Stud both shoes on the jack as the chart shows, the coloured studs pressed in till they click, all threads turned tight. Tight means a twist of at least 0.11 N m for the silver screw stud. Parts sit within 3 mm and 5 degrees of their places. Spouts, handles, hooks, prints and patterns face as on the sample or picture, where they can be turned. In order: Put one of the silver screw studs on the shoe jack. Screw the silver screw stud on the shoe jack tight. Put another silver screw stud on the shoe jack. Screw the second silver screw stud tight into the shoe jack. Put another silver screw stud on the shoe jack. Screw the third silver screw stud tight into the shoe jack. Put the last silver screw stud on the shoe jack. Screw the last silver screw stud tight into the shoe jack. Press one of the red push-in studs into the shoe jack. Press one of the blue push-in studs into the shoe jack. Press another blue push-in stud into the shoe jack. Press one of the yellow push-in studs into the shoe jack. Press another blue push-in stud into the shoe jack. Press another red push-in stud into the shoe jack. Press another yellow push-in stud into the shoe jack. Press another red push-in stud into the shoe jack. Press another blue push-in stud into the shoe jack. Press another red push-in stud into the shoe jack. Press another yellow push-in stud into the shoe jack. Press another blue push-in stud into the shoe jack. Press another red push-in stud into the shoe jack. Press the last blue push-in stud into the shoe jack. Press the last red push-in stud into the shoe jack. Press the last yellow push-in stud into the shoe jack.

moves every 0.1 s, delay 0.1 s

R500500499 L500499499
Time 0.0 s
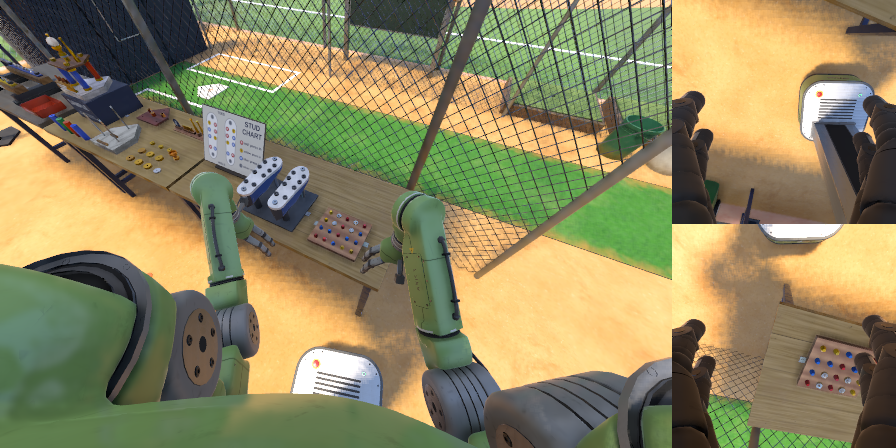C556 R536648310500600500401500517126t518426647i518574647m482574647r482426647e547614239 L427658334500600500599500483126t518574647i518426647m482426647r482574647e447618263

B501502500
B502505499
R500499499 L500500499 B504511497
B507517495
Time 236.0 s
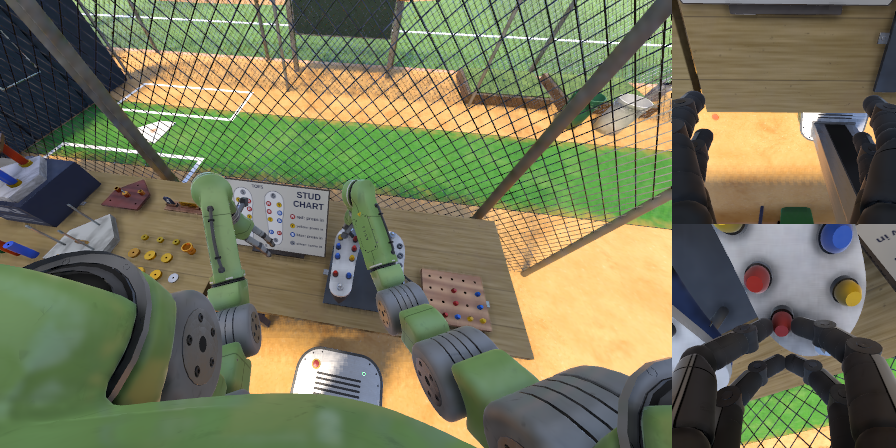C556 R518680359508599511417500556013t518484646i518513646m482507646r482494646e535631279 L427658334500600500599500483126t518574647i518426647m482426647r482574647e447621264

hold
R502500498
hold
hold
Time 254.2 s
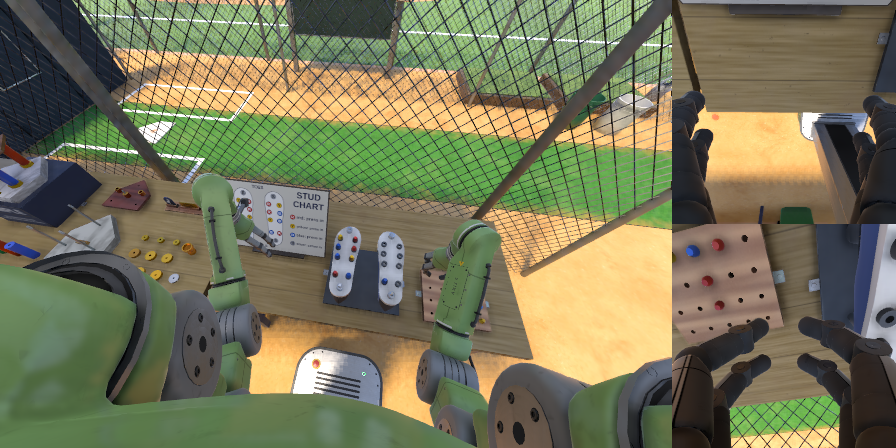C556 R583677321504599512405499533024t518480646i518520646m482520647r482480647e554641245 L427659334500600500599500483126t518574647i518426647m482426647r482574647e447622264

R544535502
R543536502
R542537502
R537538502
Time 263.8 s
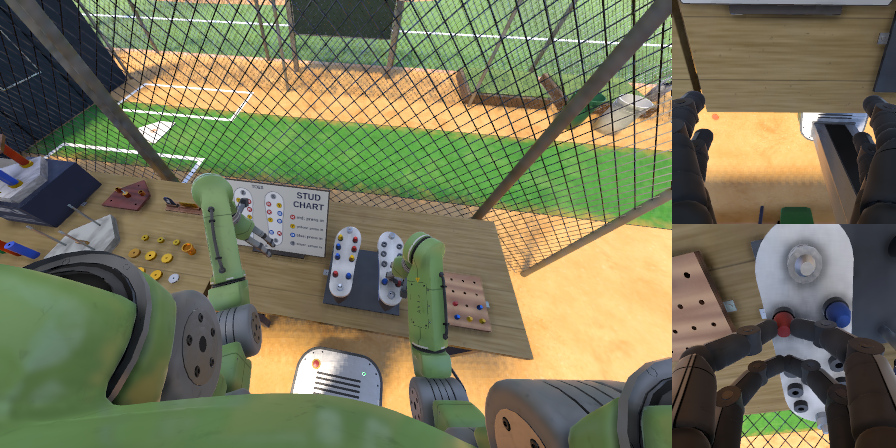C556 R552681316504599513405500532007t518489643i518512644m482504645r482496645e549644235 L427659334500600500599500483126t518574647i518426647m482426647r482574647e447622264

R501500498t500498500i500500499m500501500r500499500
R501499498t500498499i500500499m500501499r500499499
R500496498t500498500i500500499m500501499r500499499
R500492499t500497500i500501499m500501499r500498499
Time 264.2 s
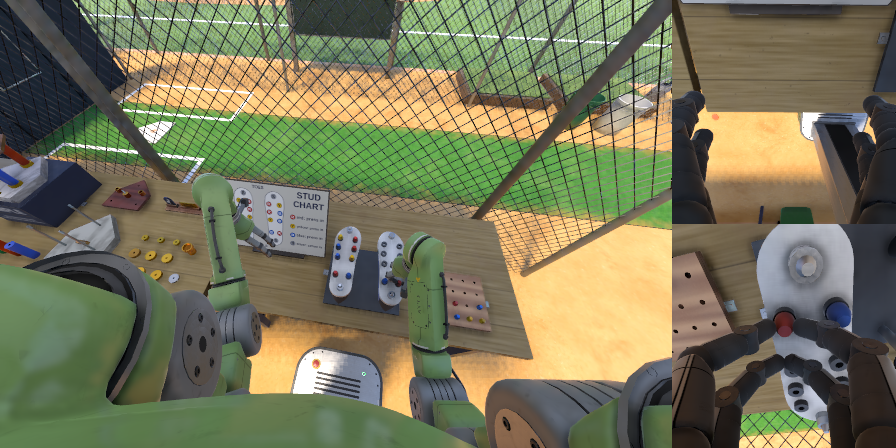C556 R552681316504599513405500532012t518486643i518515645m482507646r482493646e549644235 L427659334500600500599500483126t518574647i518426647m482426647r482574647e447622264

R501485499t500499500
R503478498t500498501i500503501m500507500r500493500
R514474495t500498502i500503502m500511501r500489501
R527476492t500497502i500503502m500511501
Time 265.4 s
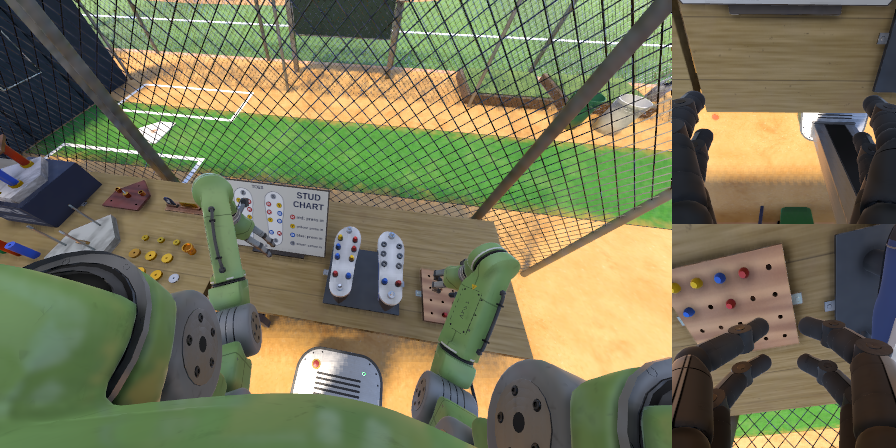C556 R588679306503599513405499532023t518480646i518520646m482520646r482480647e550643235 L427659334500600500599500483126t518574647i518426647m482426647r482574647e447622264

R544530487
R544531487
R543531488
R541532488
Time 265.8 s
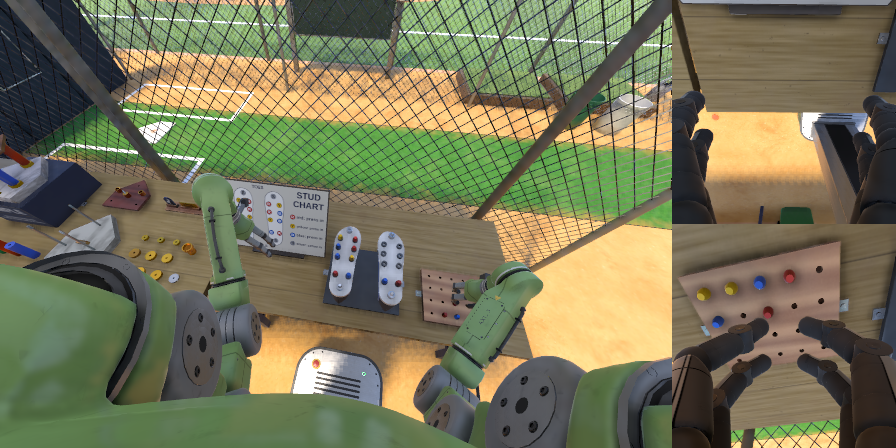C556 R609694300503599513405499532023t518480646i518520646m482520646r482480647e555645238 L427659334500600500599500483126t518574647i518426647m482426647r482574647e447622264

R535534490
R526536492
R515532496
R506524498
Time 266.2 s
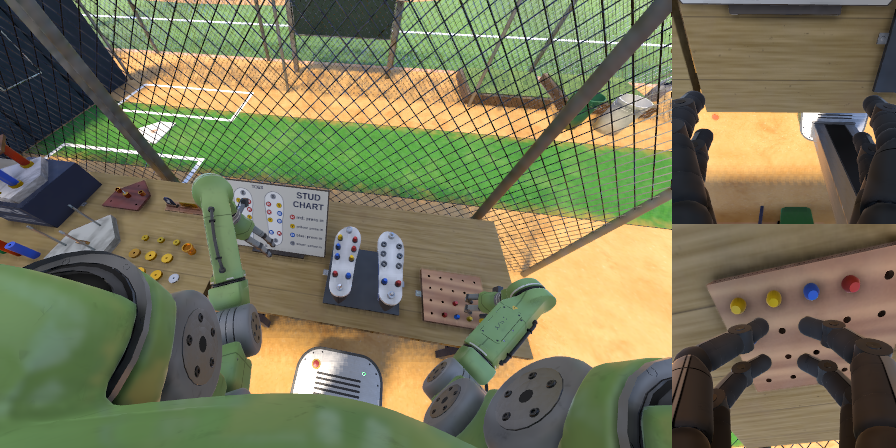C556 R622707297503599513405499532023t518480646i518520646m482520646r482480647e559645241 L427659334500600500599500483126t518574647i518426647m482426647r482574647e447622264

R501513499
hold
hold
hold
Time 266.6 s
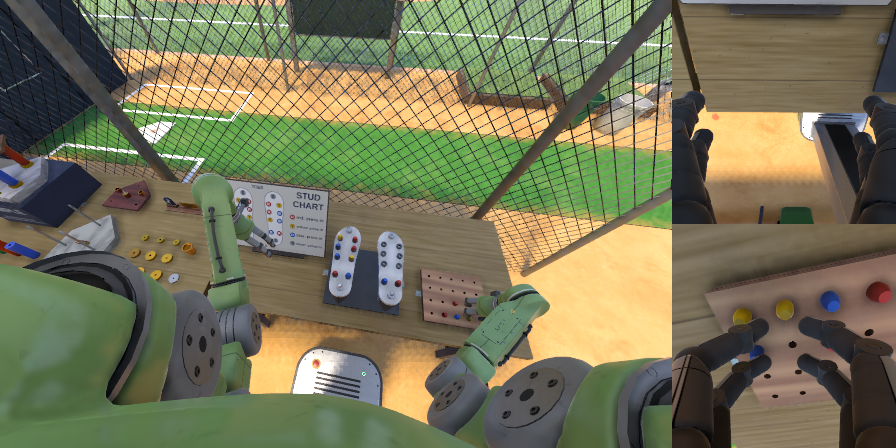C556 R623714296504599513405500532023t518480646i518520646m482520646r482480647e560645241 L427659334500600500599500483126t518574647i518426647m482426647r482574647e447622264

hold
hold
R499508499
R499515500
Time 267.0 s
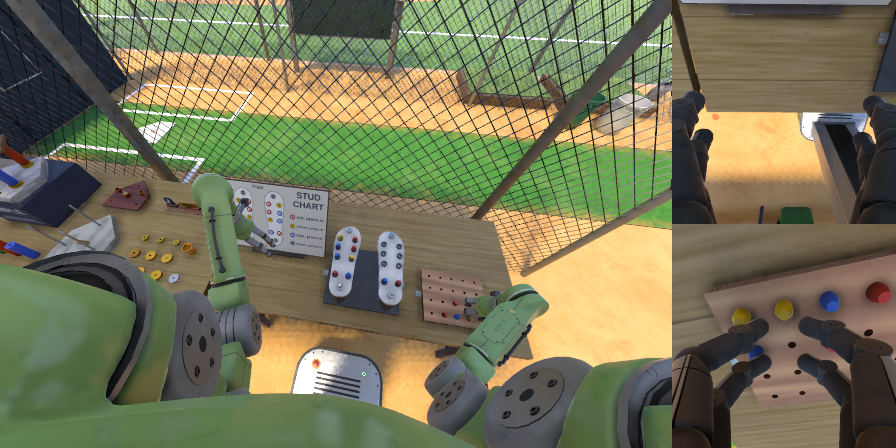C556 R623714297504599513405500532023t518480646i518520646m482520646r482480647e560645241 L427659334500600500599500483126t518574647i518426647m482426647r482574647e447622264

R499516500
R500512500
R500506499
R500501499
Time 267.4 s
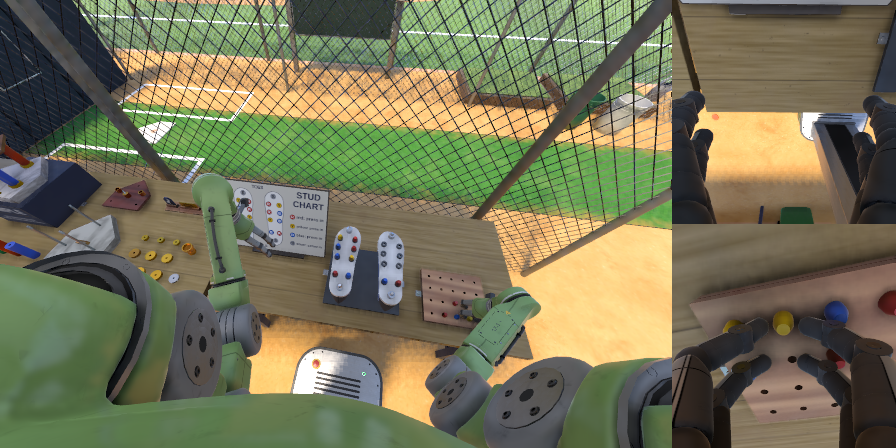C556 R623720297504599513405500532023t518480646i518520646m482520646r482480647e560646242 L427659334500600500599500483126t518574647i518426647m482426647r482574647e447622264

hold
Rt500504500i500496500m500496500r500505500
hold
Rt500504500i500496500r500505500
Rt500504500i500495500m500496500r500505500
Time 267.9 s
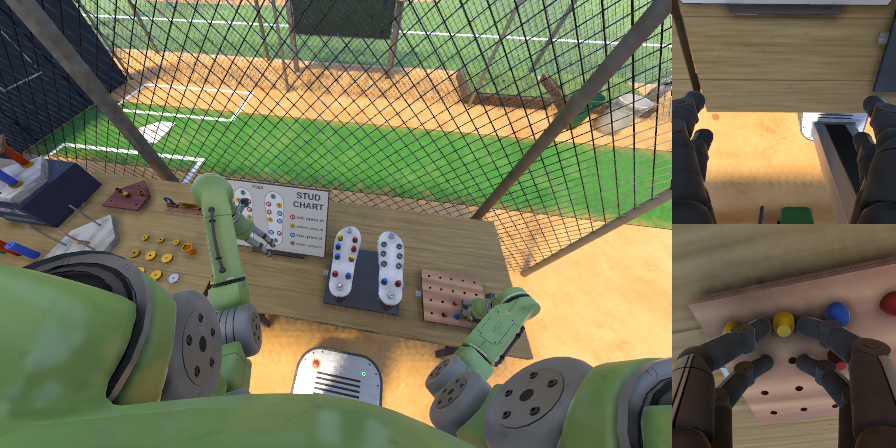C556 R623720297504599513405500532017t518484646i518517646m482517646r482484647e560646242 L427659334500600500599500483126t518574647i518426647m482426647r482574647e447622264

Rt500504500m500496500r500505500
Rt500499500i500501500r500505500
Ri500501500m500496501r500506500
Rm500496501r500506500
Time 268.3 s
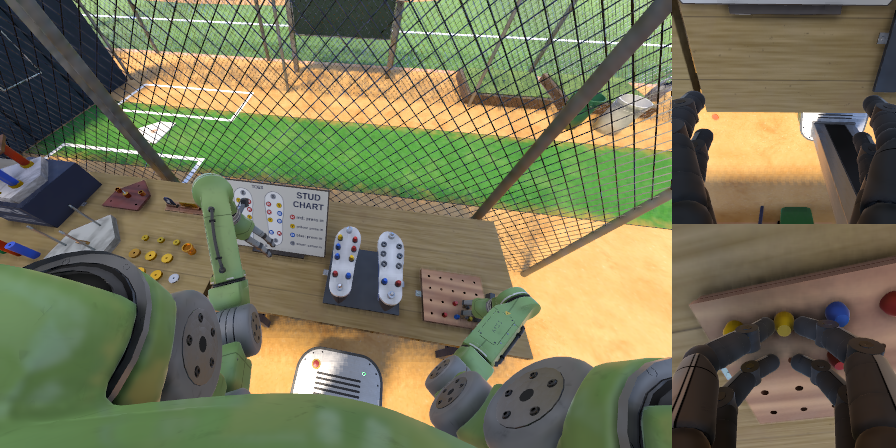C556 R623720297504599513405500532014t518485647i518516647m482513646r482489647e560646242 L427659334500600500599500483126t518574647i518426647m482426647r482574647e447622264

Rm500495500r500506500
Rm500494500
Rt500501500i500498499m500498499r500502499
Rt500504499i500493498m500494497r500506497
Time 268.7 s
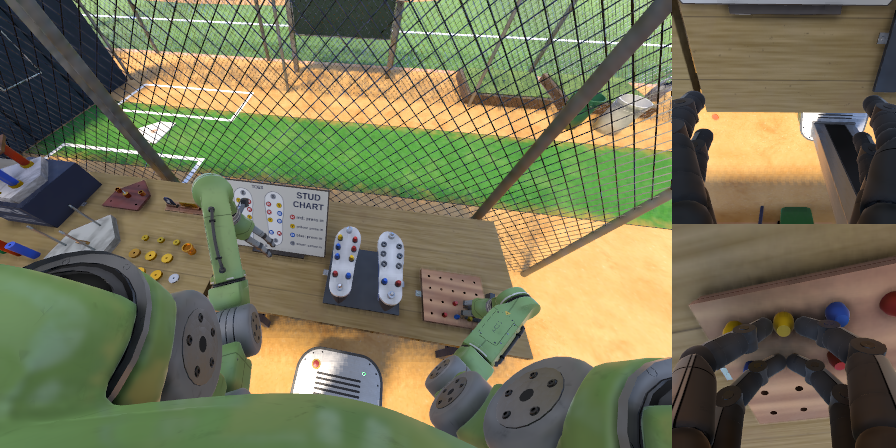C556 R623720297504599513405500532016t518484646i518517647m482508647r482494647e560646242 L427659334500600500599500483126t518574647i518426647m482426647r482574647e447622264

Rt500502500i500497500m500496499r500502499
Rt500501500i500499500m500497499r500502499
Rt500503498i500495498m500493497r500507497
Rr500507497
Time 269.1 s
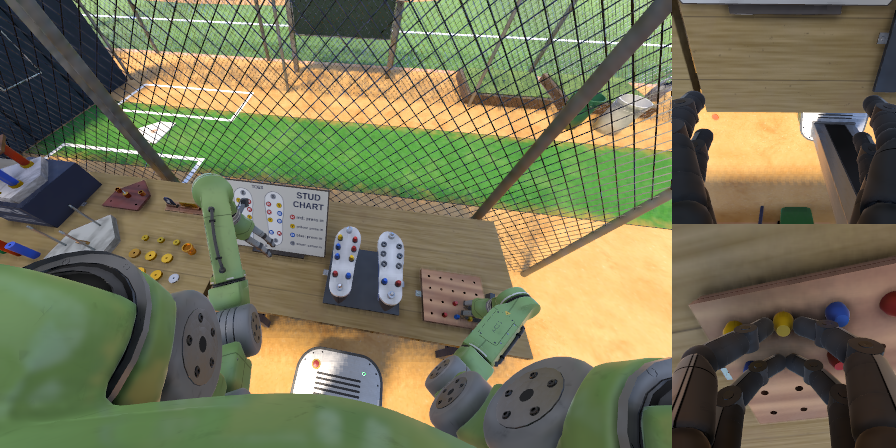C556 R623720297504599513405500532014t518485647i518515647m482508647r482494647e560646242 L427659334500600500599500483126t518574647i518426647m482426647r482574647e447622264

Rt500504499i500494498r500508497
R499495499
R499488499
R499477500
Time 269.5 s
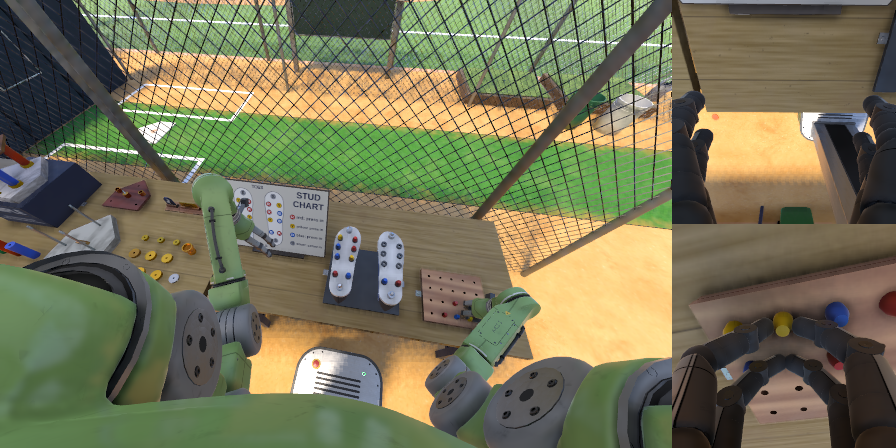C556 R623720296504599513405500532013t518485646i518514646m482507646r482495647e560646242 L427659334500600500599500483126t518574647i518426647m482426647r482574647e447622264

R497467501
R489461505
R479459510
R469461514
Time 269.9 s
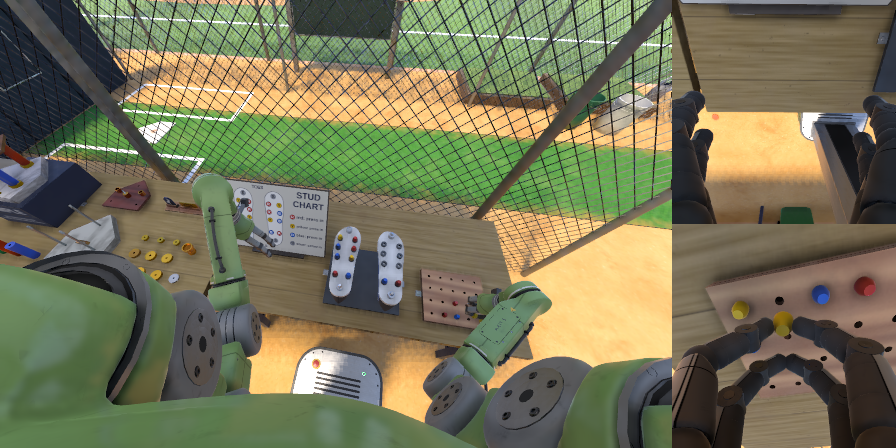C556 R621707298505599513405500532013t518485647i518514646m482507646r482495647e558645241 L427659334500600500599500483126t518574647i518426647m482426647r482574647e447622264

R463466517
R460469518
R459470519
R459471519
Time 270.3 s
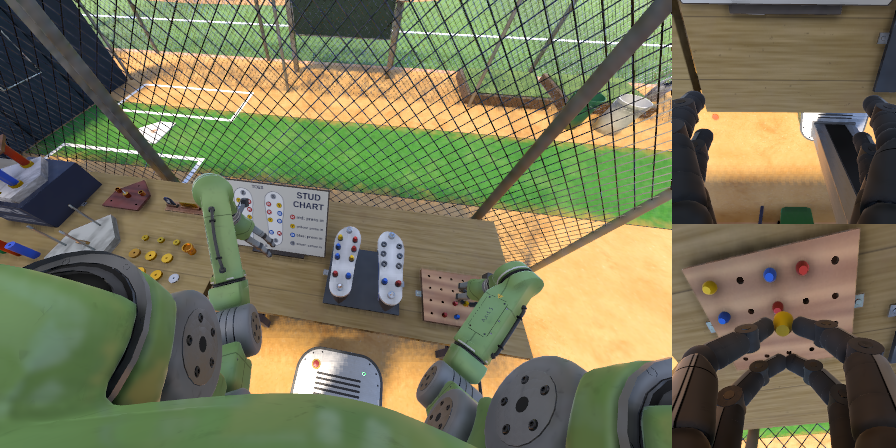C556 R607692304505599513405501532013t518485647i518514646m482507646r482495647e554644239 L427659334500600500599500483126t518574647i518426647m482426647r482574647e447622264

R459471519
R458472520
R457474520
R457476520
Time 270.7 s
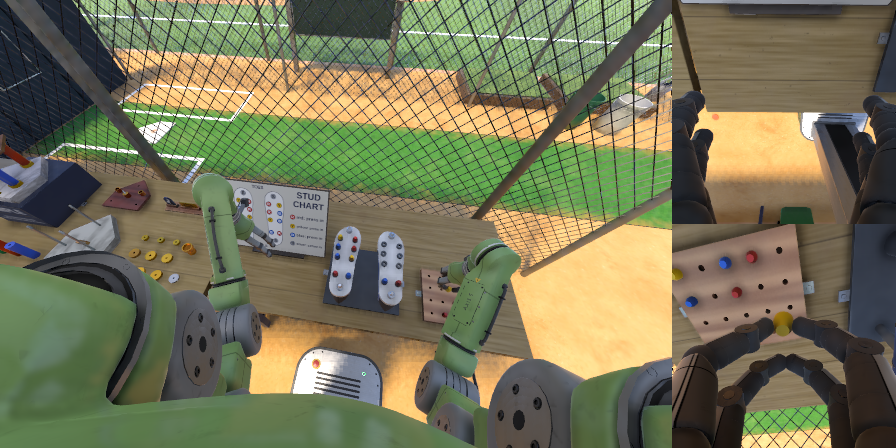C556 R589680313505599513405501532013t518485647i518514646m482507646r482495647e552643240 L427659334500600500599500483126t518574647i518426647m482426647r482574647e447622264

R456478521
R454482521
R453487521
R453492521
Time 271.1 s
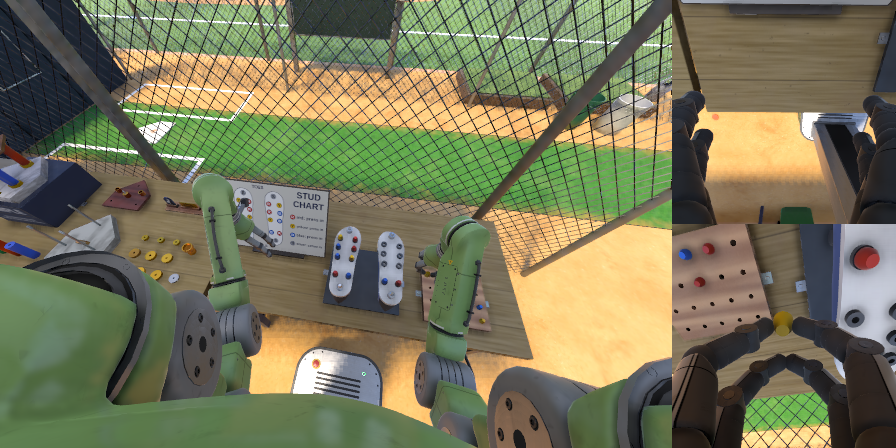C556 R568670323505599513405501532013t518485647i518514646m482507646r482495647e551640247 L427659334500600500599500483126t518574647i518426647m482426647r482574647e447622264

R452496522
R455502521
R460508518
R471514513
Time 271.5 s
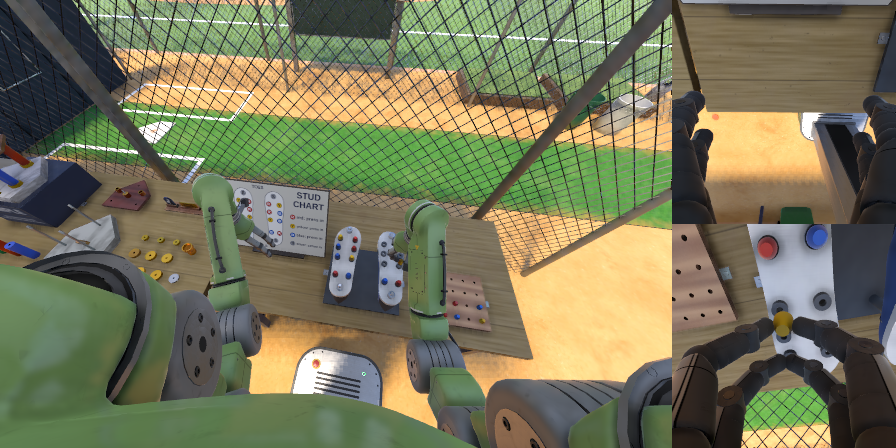C556 R548669332505599513405501532013t518485647i518514646m482507646r482495647e547639255 L427659334500600500599500483126t518574647i518426647m482426647r482574647e447622264

R485518506
R496515501
R500507499
hold
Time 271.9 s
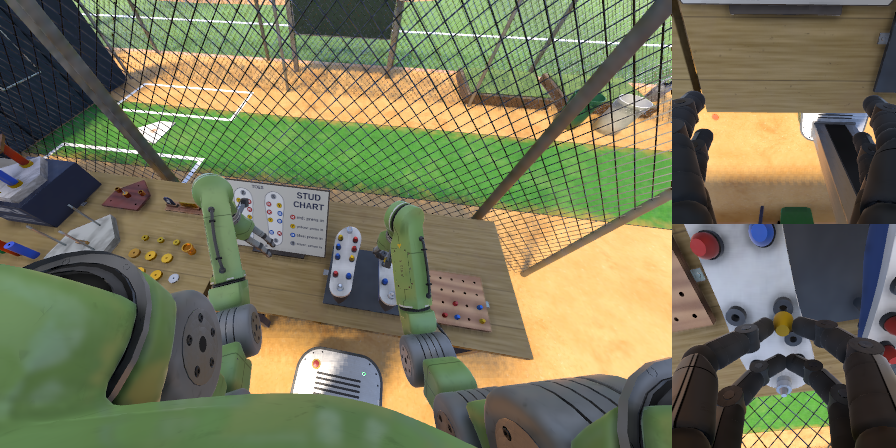C556 R542676335505599513405500532013t518485647i518514646m482507646r482495647e546641255 L427659334500600500599500483126t518574647i518426647m482426647r482574647e447622263

R501500499
hold
R501502499
R501506499
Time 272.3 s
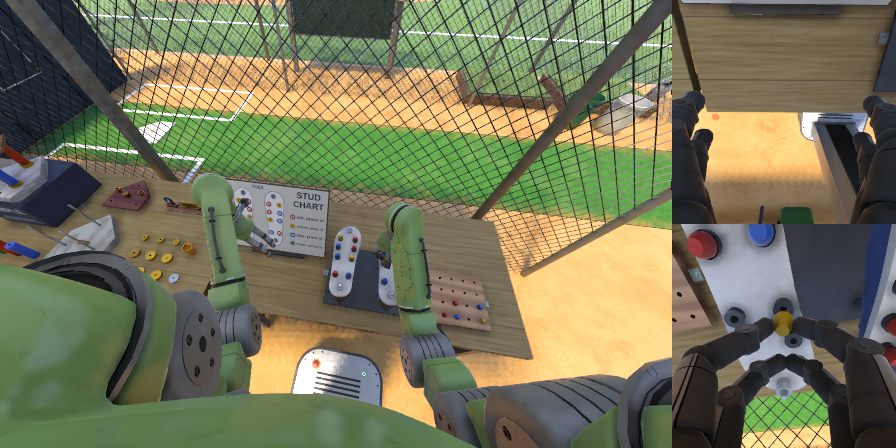C556 R542676335504599513405500532013t518485647i518514646m482507646r482495647e546641255 L427659334500600500599500483126t518574647i518426647m482426647r482574647e447622264

R501508499
R501507499
R501506498
R501505499
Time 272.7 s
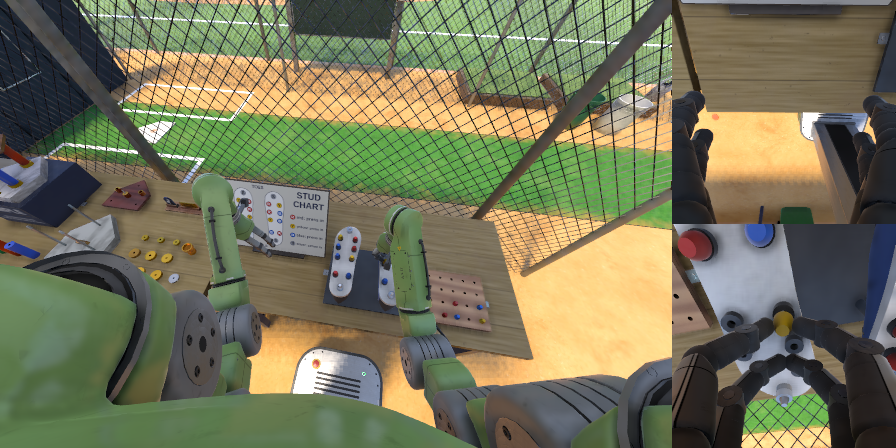C556 R542680335504599513405500532013t518485647i518514646m482507646r482495647e546642254 L427659334500600500599500483126t518574647i518426647m482426647r482574647e447622264

R500504499
R500502499
hold
hold
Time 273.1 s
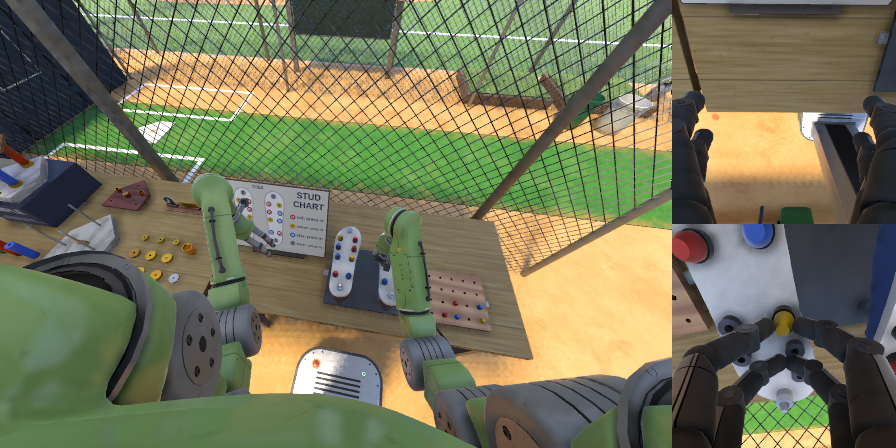C556 R542681335504599513405500532013t518486646i518515646m482507646r482495647e547642254 L427659334500600500599500483126t518574647i518426647m482426647r482574647e447622264

R501504499t500515493i500479490m500477488r500523487
R501507499t500531481i500458472m500458468r500542466
R501509498t500542467i500446448m500447442r500552440
R500511498t500542466i500445446m500447439r500552437
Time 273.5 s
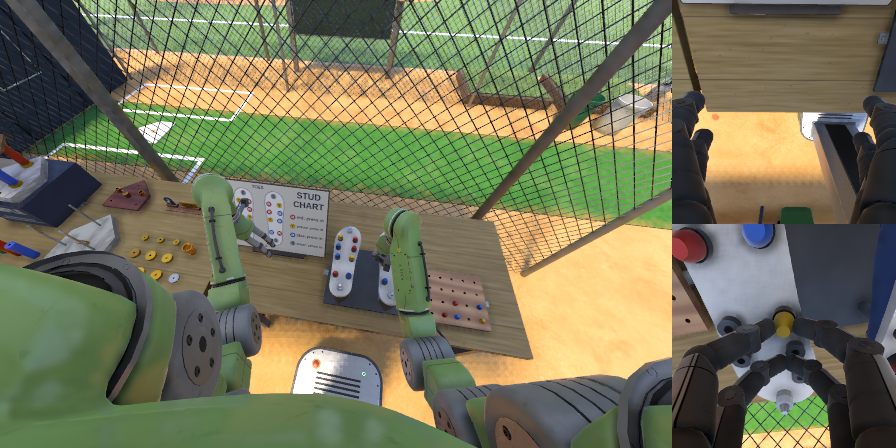C556 R542682336504599513405500532010t518488645i518514645m482506646r482497646e547642254 L427659334500600500599500483126t518574647i518426647m482426647r482574647e447622264

R500514499i500445446
R500516499t500540468m500447440r500552438
R500519498
R501521498t500541470i500445449
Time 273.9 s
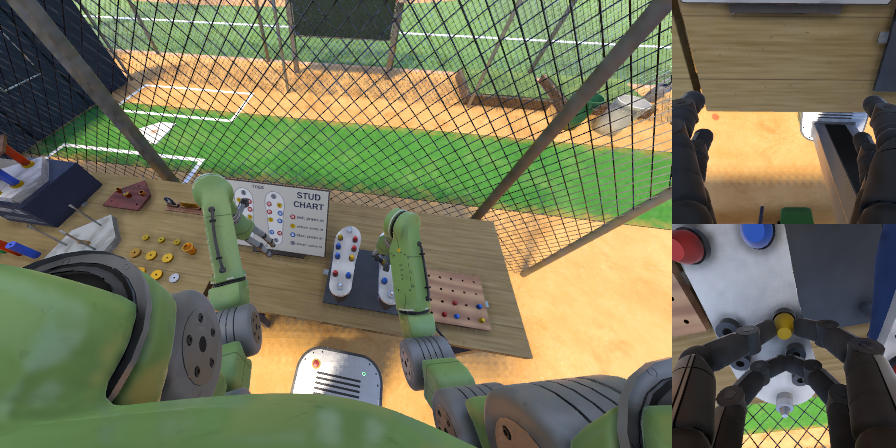C556 R542683337504599514405499532009t518488643i518513644m482505645r482497645e547643255 L427659334500600500599500483126t518574647i518426647m482426647r482574647e447622265

R501521498
hold
R502515498
R502510497i500447452
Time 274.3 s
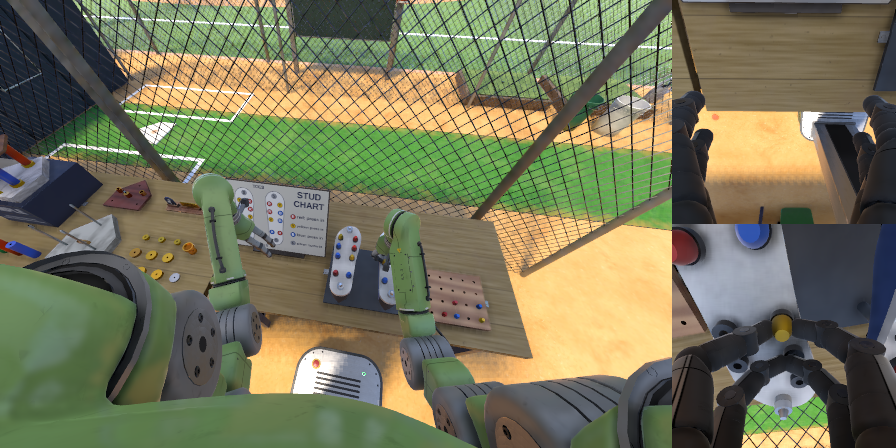C556 R542683337503599514405499532009t518486642i518512642m482505645r482497645e547643256 L427659335500600500599500483126t518574647i518426647m482426647r482574647e448622266

R502506497
R501501498
R501497498
R501494498
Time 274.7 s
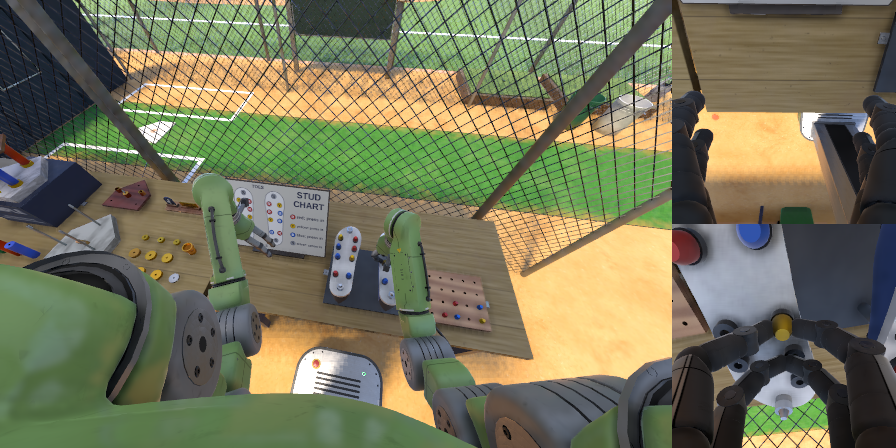C556 R542683335504599513405499532010t518486643i518512643m482505645r482497645e547642254 L427659334500600500599500483126t518574647i518426647m482426647r482574647e447622264

R501494498
Rt501543469i500447450
R501495498
hold
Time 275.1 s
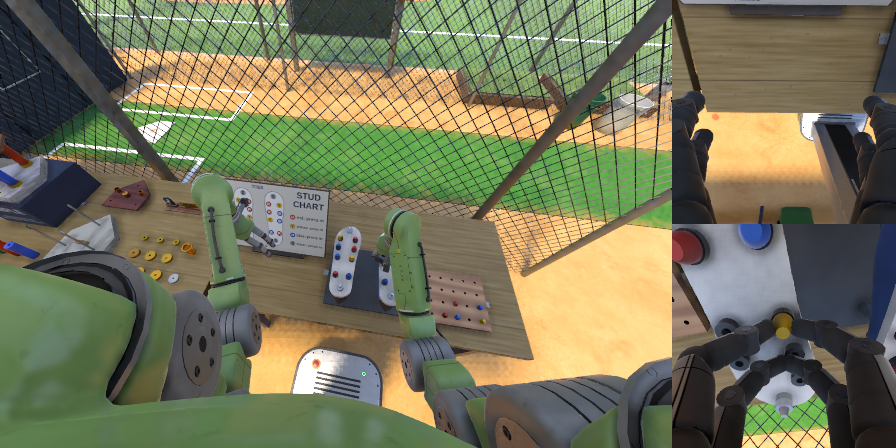C556 R542682335504599513405500532009t519487644i518512643m482505645r482497645e546642252 L427659333500600500599500483126t518574647i518426647m482426647r482574647e447621263

Rt500534478i500454465m500454459r500546457
R501497498t500513495i500481492m500480490r500520490
Rt500498500i500499500m500500501r500500501
Rt500497500i500500499m500501500r500499500
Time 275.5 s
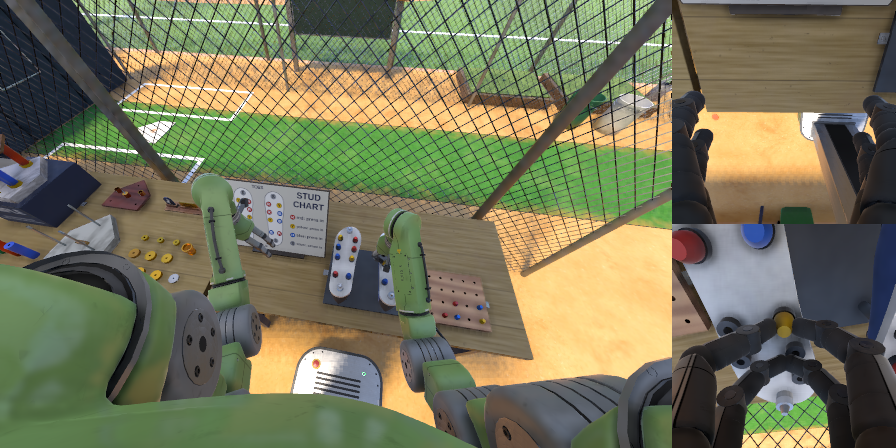C556 R542682335504599513405500532010t519488644i518514645m482506646r482496646e546642253 L427659333500600500599500483126t518574647i518426647m482426647r482574647e447622263

R501498499t500497500i500500499m500501499r500499499
R501495499t500497500i500500499m500501499r500499499
R501492499t500497500i500501499m500502499r500498499
R500485499t500499500i500502499
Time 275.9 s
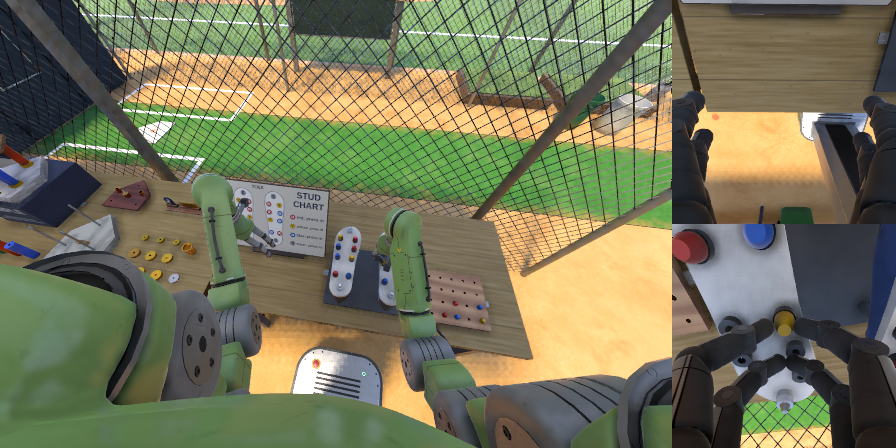C556 R542680335504599513405500532015t519484644i518515644m482509646r482494646e547642254 L427659334500600500599500483126t518574647i518426647m482426647r482574647e447622264

R502478498t500499501i500503501m500508500r500492500
R513474495t500499502m500510501r500487501
R526475491t500498502i500502502m500509501
R540484487i500502502
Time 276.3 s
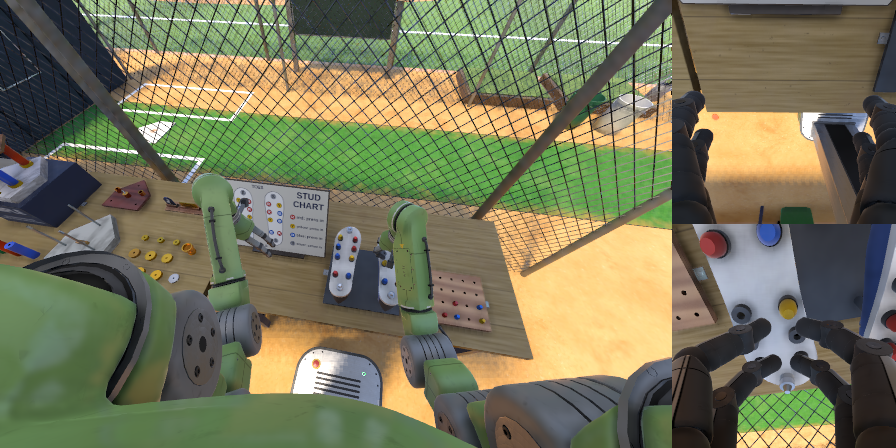C556 R546671334504599514405500532020t519482645i518518645m482517646r482485646e548639254 L427659334500600500599500483126t518574647i518426647m482426647r482574647e447622264

R549495485t500499501
R552502484
R552507484t500499501
R551511484
